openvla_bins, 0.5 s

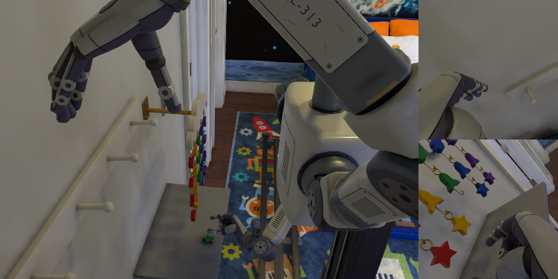R 12 316 1412, -98 3 19, 15 -53 84, 32, tips 15 14 125, 15 79 126, 6 44 74, -10 41 65, -21 39 59. L -101 -42 440, 0 84 54, 100 0 0, 96, tips 15 12 123, 21 -106 124, 4 -106 125, -13 -107 122, -28 -104 102. Base. Camera 1120, 0 -85 -53

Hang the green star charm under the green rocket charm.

135 142 137 117 168 67 85 128 128 128 128 128 128 128 128 128 128 127 129 128 128 128 128 128 128 128 128 128 255 128 128 128 128 128 128 128 128 128 128 128 128 128 128 128 128 128 128
